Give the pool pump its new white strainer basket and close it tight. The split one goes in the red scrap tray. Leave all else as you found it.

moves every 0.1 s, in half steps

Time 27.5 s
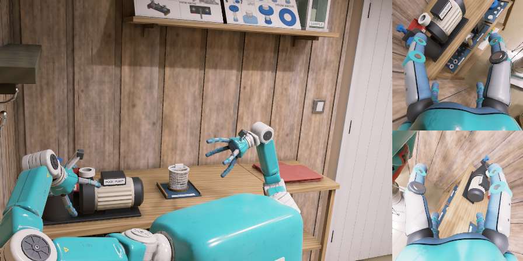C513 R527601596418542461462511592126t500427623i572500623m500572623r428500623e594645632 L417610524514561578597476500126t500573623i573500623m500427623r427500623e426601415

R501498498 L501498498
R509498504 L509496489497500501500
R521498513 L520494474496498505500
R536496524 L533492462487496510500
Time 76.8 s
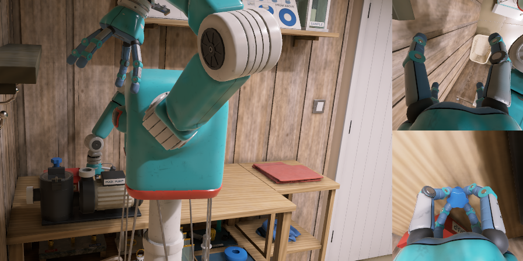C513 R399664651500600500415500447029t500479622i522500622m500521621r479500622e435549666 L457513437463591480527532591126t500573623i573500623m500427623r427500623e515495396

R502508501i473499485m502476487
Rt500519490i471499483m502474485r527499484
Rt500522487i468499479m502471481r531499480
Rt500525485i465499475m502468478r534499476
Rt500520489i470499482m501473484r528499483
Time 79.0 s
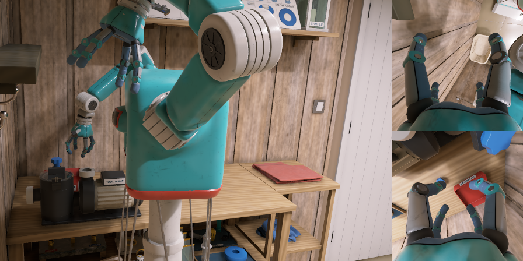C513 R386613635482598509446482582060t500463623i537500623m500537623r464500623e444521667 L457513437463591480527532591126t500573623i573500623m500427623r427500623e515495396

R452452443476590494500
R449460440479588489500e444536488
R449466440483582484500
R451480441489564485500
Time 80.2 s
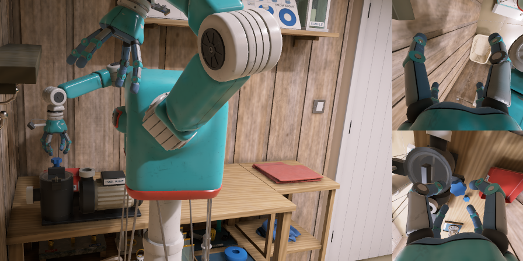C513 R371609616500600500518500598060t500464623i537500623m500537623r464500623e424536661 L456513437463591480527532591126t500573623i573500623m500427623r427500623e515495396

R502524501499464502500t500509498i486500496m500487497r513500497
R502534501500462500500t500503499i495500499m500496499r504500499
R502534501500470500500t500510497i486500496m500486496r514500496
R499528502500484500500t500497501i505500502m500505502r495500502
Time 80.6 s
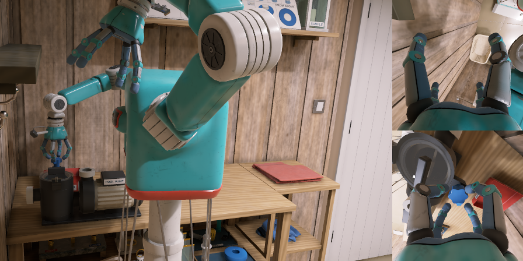C513 R371617616500600500493500600041t500472621i525500620m500526621r474500620e423539661 L457513437463591480527532591126t500573623i573500623m500427623r427500623e515495396

R500520500
R503510499
Rt500498501
Rm500501500
Ri501500500
Rt500504500i496500500m500496500r504500500
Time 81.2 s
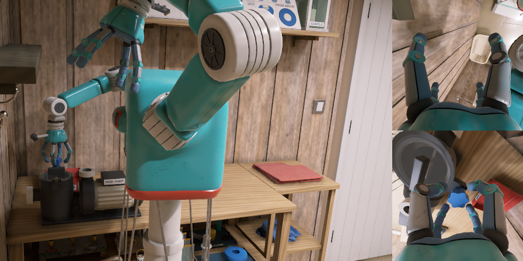C513 R371619616500600500493500600054t500466623i533500623m500534623r467500623e423541660 L457513437463591480527532591126t500573623i573500623m500427623r427500623e515495396

Rt500512500i488500500m500488500r512500500
Rt500512500m500488500r512500500
Rt500504499i495500499m500495499r505500499
Rt500512495i481500492m500482492r519500492
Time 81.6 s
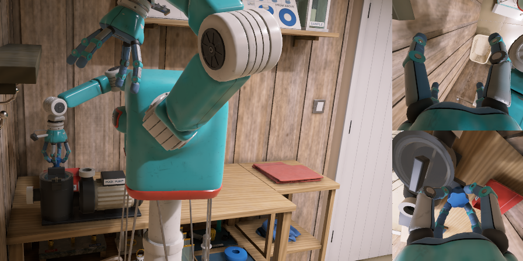C513 R371619616500600500493500600034t500477623i525500623m500525623r477500623e423541660 L457513437463591480527532591126t500573623i573500623m500427623r427500623e515495396

R500498500t500517491i474500486m500474486r525500486
R500496500499496502500t500518491i472500484m500473485r526500485
R500496500499476502500t500518491m500473485r526500485
R500496500500452500500t500517491
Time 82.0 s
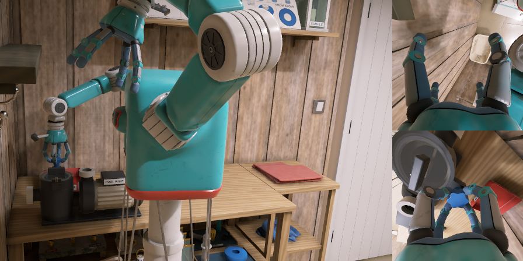C513 R371619616499600500485500599030t500479622i522500622m500522622r479500622e423541661 L457513437463591480527532591126t500573623i573500623m500427623r427500623e515495396

R499496502500424500500
R501496503500404500500
R501496503500396500500
R501496503498394499500e496488498
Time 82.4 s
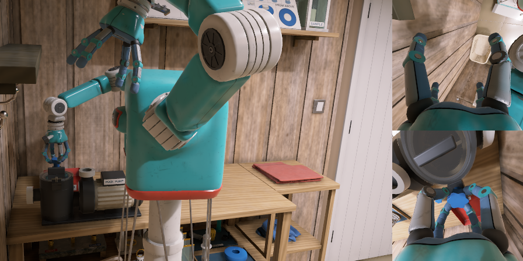C513 R371619616500600500428500569030t500479622i522500622m500522622r479500622e423541661 L457513437463591480527532591126t500573623i573500623m500427623r427500623e515495396

R501496503498394499500t500518490i471500483m500472484r527500484
R501496503499394502500t500517491i473500485m500474486r525500486
R501496503499392502500t500520489i470500481m500471482r528500482
R501496503498392499500t500522487i467500478m500467479r532500479
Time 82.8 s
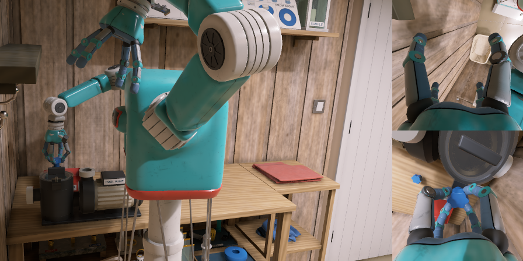C513 R371619616499600499400499497030t500479622i522500622m500522622r479500622e423539660 L457513437463591480527532591126t500573623i573500623m500427623r427500623e515495396

R501496503498394499500t500524485i464500474m500465475r534500476
R501494503500394500500
R502494501500394500500t500524485m500464475
R502494501500394500500i463500474r534500476
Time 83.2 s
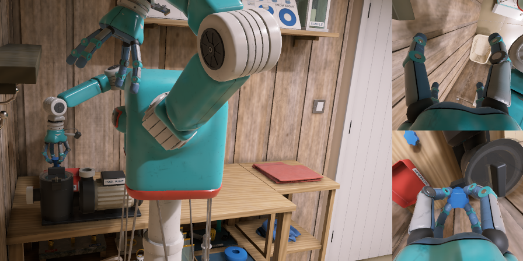C513 R371619616500600499425500434029t500480621i522500622m500522622r480500621e422539660 L456513437463591480527532591126t500573623i573500623m500427623r427500623e515495396

R502494501500394500500
R502494501500392500500
R502494501498392499500
R502494501498394499500e496492498
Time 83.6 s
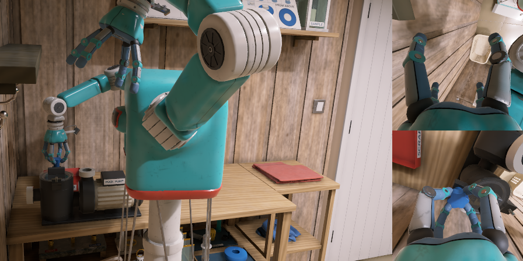C513 R371619616500600500505500400029t500480621i522500622m500522622r479500621e422539660 L456513437463591480527532591126t500573623i573500623m500427623r427500623e515495396

R504494502500394500500
R504494502500392500500
R503494503500392500500
R503494503500394500500
